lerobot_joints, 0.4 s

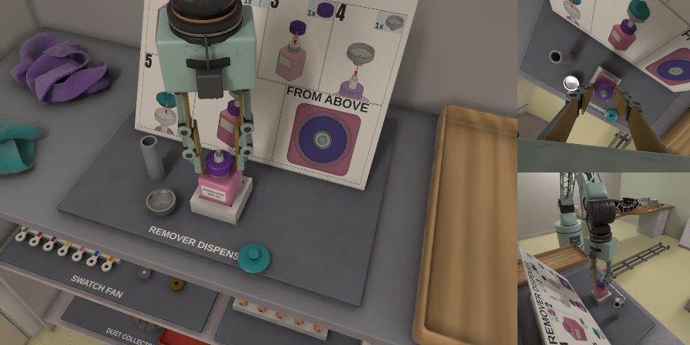R joints 13 50 77 0 53 -127, 932 -213 139, -1 0 -100, -92 -40 1, 55. Torso joints 227. Camera 719 225 668, 20 -61 -76, -95 -32 1
{"j1.pos": 13.3, "j2.pos": 50.1, "j3.pos": 77.1, "j4.pos": -0.1, "j5.pos": 53.1, "j6.pos": -126.7, "grip.pos": 31, "t1.pos": 227.3}

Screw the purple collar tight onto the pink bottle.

{"j1.pos": 13.2, "j2.pos": 50.0, "j3.pos": 77.3, "j4.pos": -0.3, "j5.pos": 52.9, "j6.pos": -164.7, "grip.pos": 31, "t1.pos": 227.2}
